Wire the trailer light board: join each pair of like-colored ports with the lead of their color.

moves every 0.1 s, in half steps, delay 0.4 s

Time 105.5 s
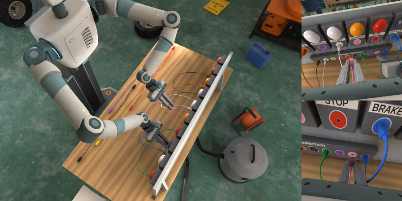C562 R522840352560572464448501415014e427736341 L528804400561570463448500415014e524723493

R532498479
R529496482
R523498484
R518496488498500497500
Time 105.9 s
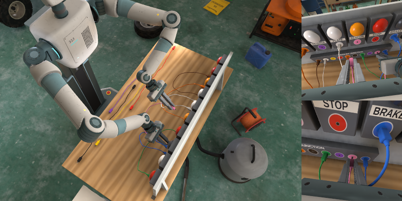C562 R524840351560572464448501415014e428736342 L528804400561570463448500415014e524723493

R516496488
R506496495
R497496500
R496496501
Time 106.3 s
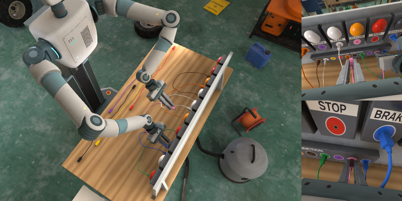C562 R526840350559573465448501415014e429736344 L527804400561570463448500415014e524723493

hold
hold
R498496501
hold
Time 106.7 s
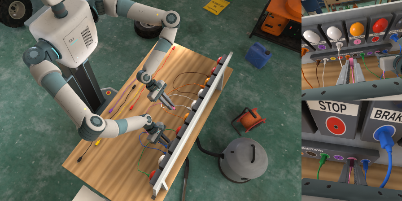C562 R526840350560572464448501415014e429736343 L528804400561570463448500415014e524723493

hold
R498496501499500498514
hold
hold
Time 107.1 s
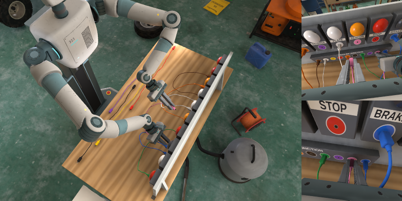C562 R526840350560572464448501415014e429736343 L528804400561570463448500415014e524723493

hold
R488488507
R469468519
R448442534
R428422545e475442469
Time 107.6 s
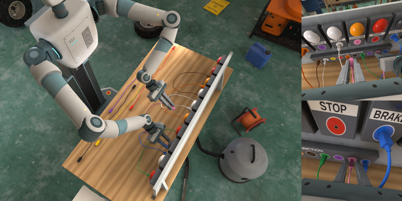C562 R526840349560571464448501415028e428736343 L528804400561570463448500415014e524723493

R419410552500502500500
R411406558498504501500
R411420568498512501504
R414440582500524500500
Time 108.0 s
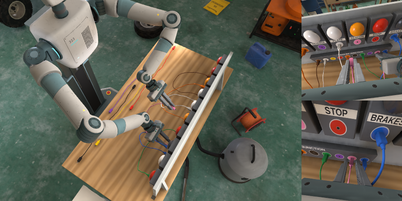C562 R523836352560571464448501415028e426734340 L528804400561570463448500415014e524723493

R422470591500536500500
R431494593500544500500
R440512592498546501500e577556574
R446522592498548501500
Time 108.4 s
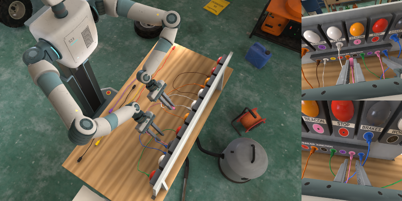C562 R509822360560571462446500416029e422724336 L528804400561570463448500415014e524723493

R447526591498548501500
R447526591500550500500e574560599
R446526589500550500500e575538604
R448524588500550500500e577520612
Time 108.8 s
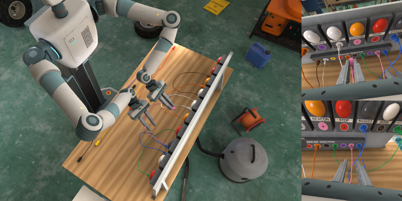C562 R497819374550571451430501429032e430728342 L528804400561570463448500415014e524723493

R448526588500548500500e574508615 L499500486
R446526589500548500500e567506616 L502504458
R446526589500548500500e560504616 L512508432501500502500
R446526589500550500500e549508609 L528512413
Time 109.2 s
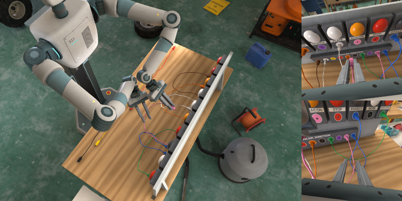C562 R489824389535571439413500451032e442738358 L528804400561570463448500415014e524723493

R445528588500550500500e534528601 L542512418
R442534587500550500500e525534592 L550510434
R439544584500548500500e515544583 L542506459
R437558578500548500500 L527502479
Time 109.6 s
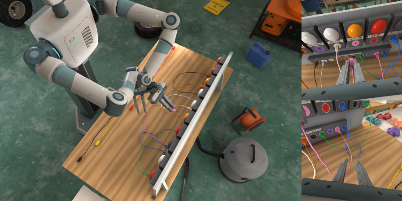C562 R480828403517571432403500476032e453739377 L529805395561570463448500415014e522724489

R439566564500542500500
R443570548500536500500
R457556527500524500500
R474536513
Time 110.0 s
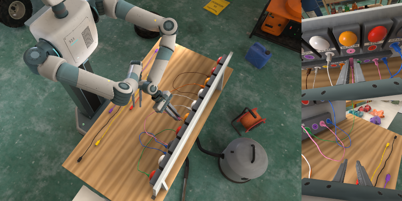C562 R471834417497571429400500505032e458744393 L537807383560571464448500414014e519725482

R488514504
hold
hold
hold
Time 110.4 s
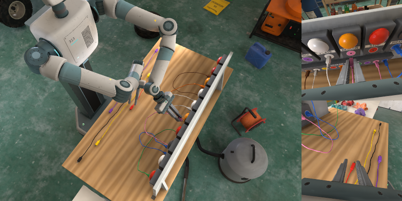C562 R462845426482570431403500526032e456755401 L538807382560571463448500415014e519726481

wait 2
L496496498
R496498498
hold
L494498499
hold
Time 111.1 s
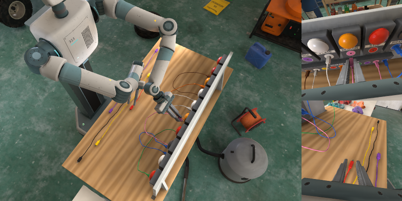C562 R461847427480570432404500528032e456757402 L538808382560571463448500415014e519726481

hold
L505498496
L512498493499498498500
L517498489
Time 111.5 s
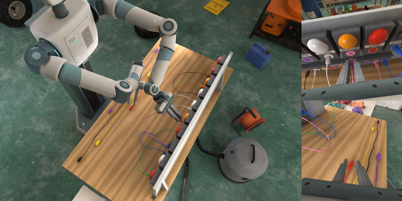C562 R461847426480570432404500528032e456757401 L538807382560571463448500415014e519726481

L520498487
L526496482
L531496478
L526496482
R499500498 L522496485
